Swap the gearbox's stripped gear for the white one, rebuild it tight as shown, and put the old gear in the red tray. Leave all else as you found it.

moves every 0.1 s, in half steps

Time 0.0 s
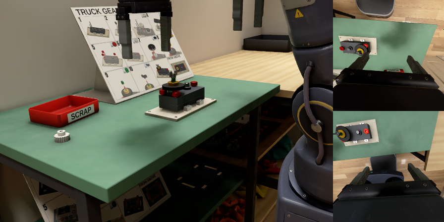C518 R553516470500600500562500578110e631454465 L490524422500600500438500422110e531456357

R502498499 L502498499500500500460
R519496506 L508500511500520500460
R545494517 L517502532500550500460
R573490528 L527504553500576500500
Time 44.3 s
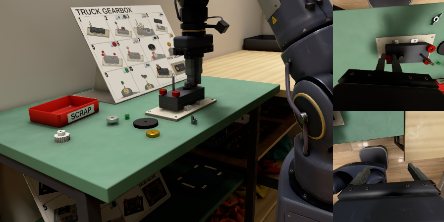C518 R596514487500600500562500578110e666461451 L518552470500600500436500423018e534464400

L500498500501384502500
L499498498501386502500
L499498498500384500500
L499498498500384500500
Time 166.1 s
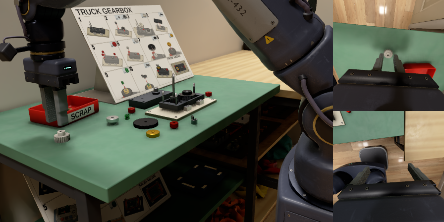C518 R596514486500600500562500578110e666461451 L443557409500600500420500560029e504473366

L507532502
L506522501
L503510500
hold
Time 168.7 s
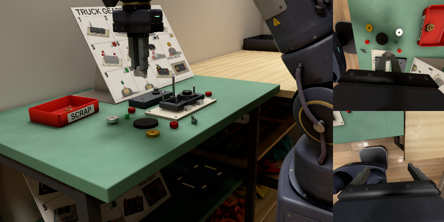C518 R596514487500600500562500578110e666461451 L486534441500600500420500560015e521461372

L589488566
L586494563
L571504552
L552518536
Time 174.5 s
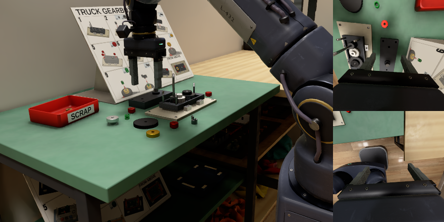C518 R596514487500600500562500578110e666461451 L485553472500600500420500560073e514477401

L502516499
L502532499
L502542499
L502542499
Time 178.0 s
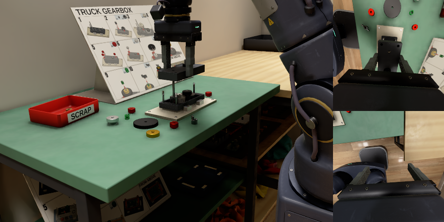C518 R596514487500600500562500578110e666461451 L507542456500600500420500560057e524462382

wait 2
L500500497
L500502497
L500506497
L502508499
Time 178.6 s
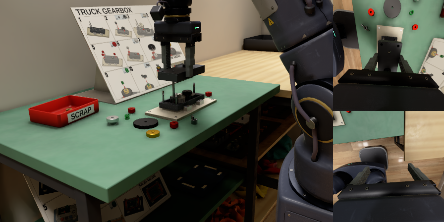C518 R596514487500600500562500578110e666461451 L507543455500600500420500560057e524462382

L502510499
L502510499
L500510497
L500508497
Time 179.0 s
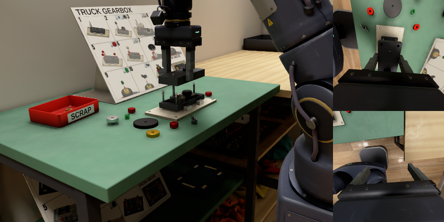C518 R596514487500600500562500578110e666461451 L507545456500600500420500560057e523462383

L500508497
L502508499
L500508500
L500508497
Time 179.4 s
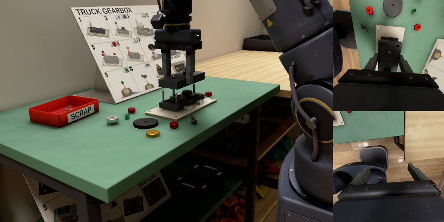C518 R596514487500600500562500578110e666461451 L507547456500600500420500560057e523462383

L500508497
L502508499
L502510499
L502510499
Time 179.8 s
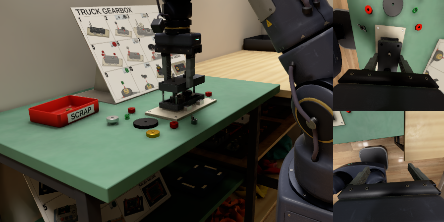C518 R596514487500600500562500578110e666461451 L507550456500600500420500560057e523463384

L500508497
L502508499
L500510497
L500510497
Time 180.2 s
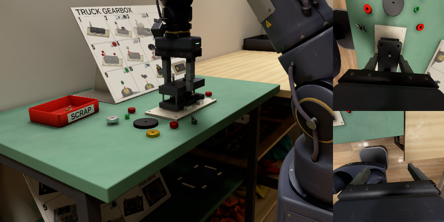C518 R596514487500600500562500578110e666461451 L507552455500600500420500560057e522463384

L499508498
L500508500
L502508499
L502508499
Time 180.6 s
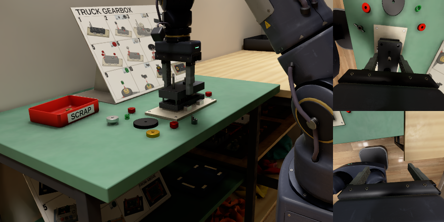C518 R596514487500600500562500578110e666461451 L507554456500600500420500560057e522464385

L500508497
L500508497
L502508499
L502510499
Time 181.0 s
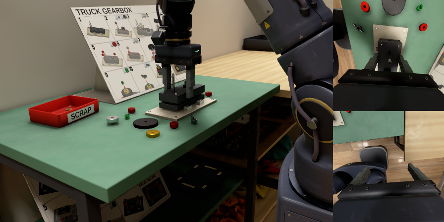C518 R596514487500600500562500578110e666461451 L507556455500600500420500560057e521464386

L500510497
L500506497
hold
hold
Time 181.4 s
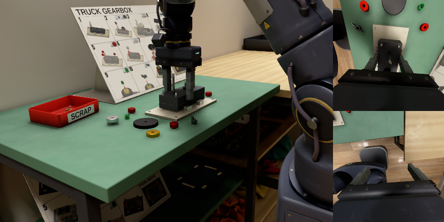C518 R596514487500600500562500578110e666461451 L507557456500600500420500560057e521465386

L500498497
hold
hold
L502498499500500500500
L502500499500500500511
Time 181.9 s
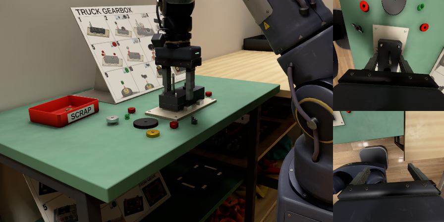C518 R596514487500600500562500578110e666461451 L507557455500600500420500560057e521464386

hold
hold
hold
L500492497
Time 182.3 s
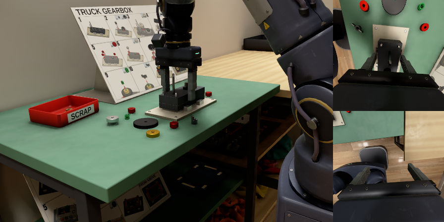C518 R596514487500600500562500578110e666461451 L507557456500600500420500560068e521465386

L500476497
L502464503500482500500
L510458513500440500500
L518460521500402500500
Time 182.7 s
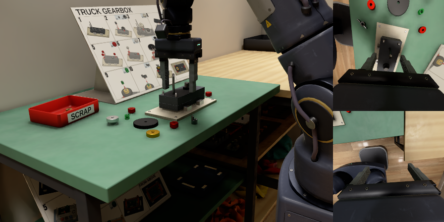C518 R596514487500600500562500578110e666461451 L507551457500600500410500544068e523463386

L527470533500386500500
L531482539500384500500
L534492542500384500500
L534496542500384500500
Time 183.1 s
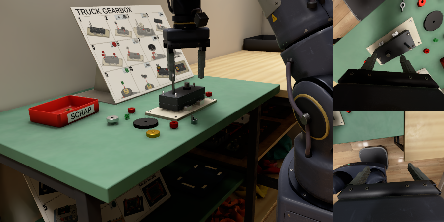C518 R596514487500600500562500578110e666461451 L513547465500600500407500464068e531462393

L533500541500384500500
L533504541500384500500
L533506541500384500500
L534510542501382502500
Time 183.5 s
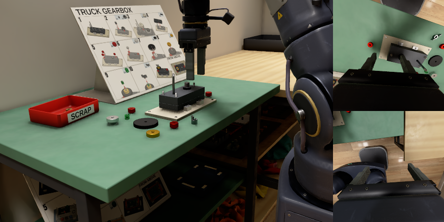C518 R596514487500600500562500578110e666461451 L520548474500600499465499406068e540464402

L533512541501384502500
L531516539500386500500
L529520539502384499500
L527526533501388502500
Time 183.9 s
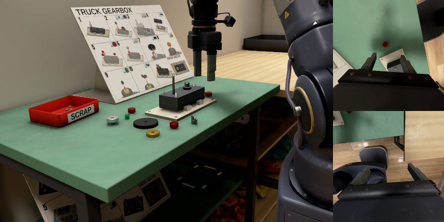C518 R596514487500600500562500578110e666461451 L527551483500600499548499412068e549468412

L521530525501396502500
L515528516500416500500
L505516506502454499500
L502504499
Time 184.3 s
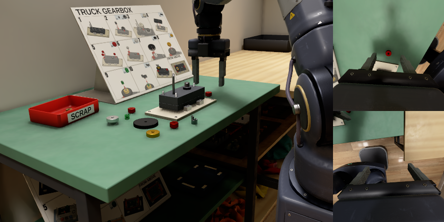C518 R596514487500600500562500578110e666461451 L530557487500600499588499453068e555472418

hold
hold
hold
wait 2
L499498496
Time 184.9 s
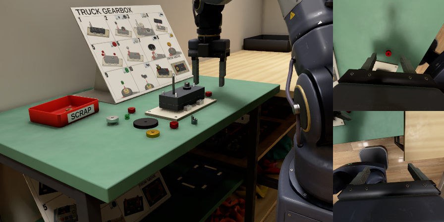C518 R596514487500600500562500578110e666461451 L530557487500600500588500453068e555471417

hold
hold
hold
L499518498500500500460
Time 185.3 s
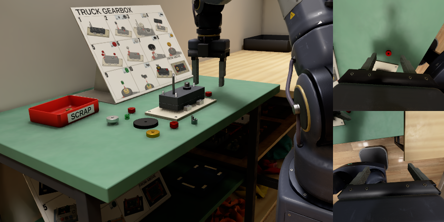C518 R596514487500600500562500578110e666461451 L530557487500600500588500453068e555471417

L499536498
L500538497
L500524497
L500512497
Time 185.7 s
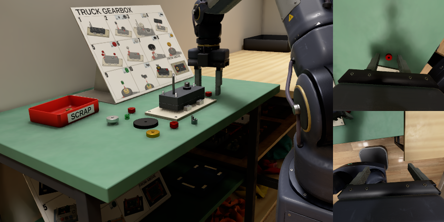C518 R596514487500600500562500578110e666461451 L530564487500600500588500453042e555473420

hold
hold
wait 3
L499498498500500500483
hold
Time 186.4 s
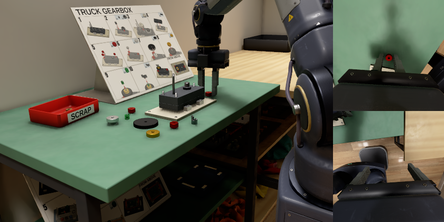C518 R596514487500600500562500578110e666461451 L530564487500600500588499453027e555474420

hold
hold
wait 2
L500494497
L500488497501500502490
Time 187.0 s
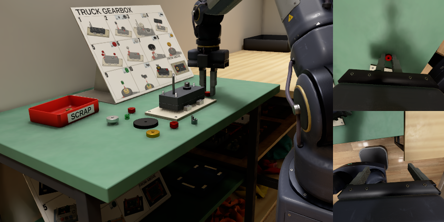C518 R596514487500600500562500578110e666461451 L530564487500600500588499453018e555474420

L498470494
L491448484500500500500
L481434472
R500498497 L471436457
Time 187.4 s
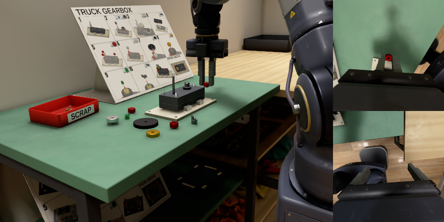C518 R596514487500600500562500578110e666461451 L528555484500600500588500453018e554469415

L464446445
L460462443
L465480449
L474498462
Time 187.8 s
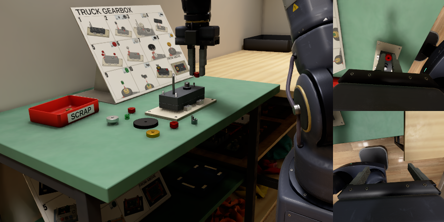C518 R596514487500600500562500578110e666461451 L520547473500600500588500453018e551463406

L485508476
L494512489
L499510496
hold
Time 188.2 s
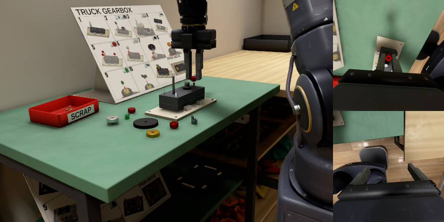C518 R596514487500600500562500578110e666461451 L518549470500600500588500453018e550463405

hold
hold
L502500499
L502504499
L500508497
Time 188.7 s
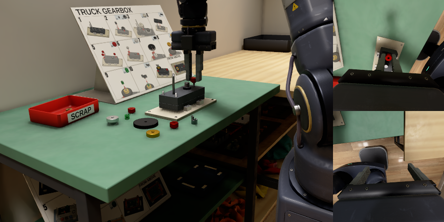C518 R596514487500600500562500578110e666461451 L518550470500600500588500453018e550463405

L500508497
L500508497
L500510497
L500508497
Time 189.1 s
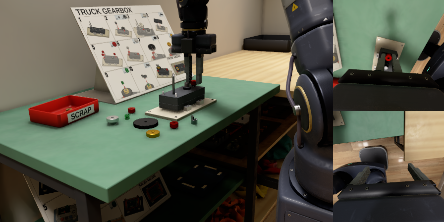C518 R596514487500600500562500578110e666461451 L518552470500600500588500453018e550463406

hold
hold
L500498497
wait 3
L500502497500544500504
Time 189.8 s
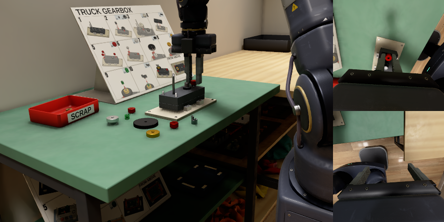C518 R596514487500600500562500578110e666461451 L518552470500600500587500451018e550463406

L500504497500590500500
L499504498500612500500
L499504498500612500500
L499504498502612499500
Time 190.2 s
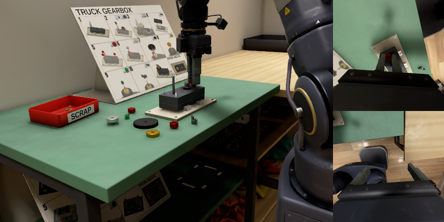C518 R596514487500600500562500578110e666461451 L518552470500600499526500404018e544463403

L499504498502612499500
L500504497500614500500
L499504498500614500500
L499504498500614500500
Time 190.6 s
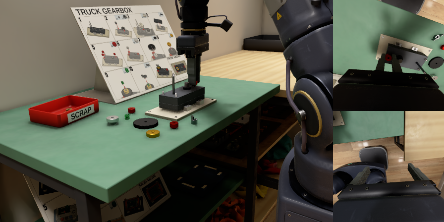C518 R596514487500600500562500578110e666461451 L518552470500600500447500415018e537463400

L499504498500612500500
L499504498500612500500
L499504498500614500500
L499504498500614500500
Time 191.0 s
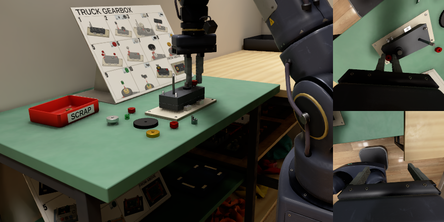C518 R596514487500600500562500578110e666461451 L518552470500600500402500480018e531465398

L499504498500616500500
L499504498500614500500
L499504498500614500500
L499504498500612500500
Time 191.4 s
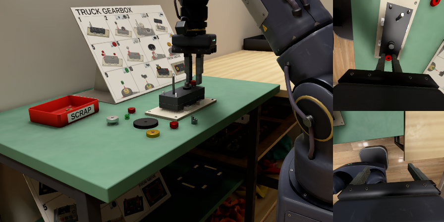C518 R596514487500600500562500578110e666461451 L518552470500600500419500558018e525467397

L500504497500614500500
L500504497500612500500
L499504498500612500500
L499504498500616500500
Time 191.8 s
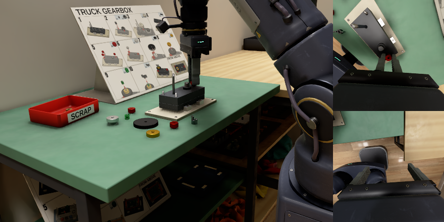C518 R596514487500600500562500578110e666461451 L518552470500600500487500599018e519470395

L499504498500612500500
L499504498500612500500
L500504497500614500500
L500504497500616500500
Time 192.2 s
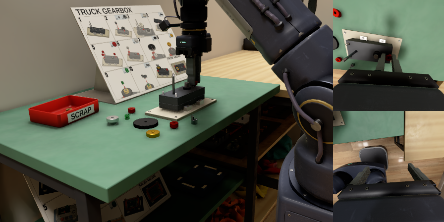C518 R596514487500600500562500578110e666461451 L518552470500600500563500578018e514473395

L499504498500606500500
L499504498500570500500
L499504498500528500500
hold
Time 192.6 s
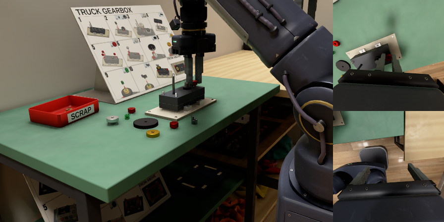C518 R596514487500600500562500578110e666461451 L518552470500600500589500546018e510476394

hold
L500498497
hold
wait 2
L500502497500496500510
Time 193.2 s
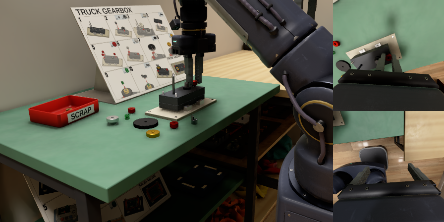C518 R596514487500600500562500578110e666461451 L518552470500600500589500546018e510476394

L500504497500490500506
L499504498500480500500
L499504498500466500500
L500504497500432500500
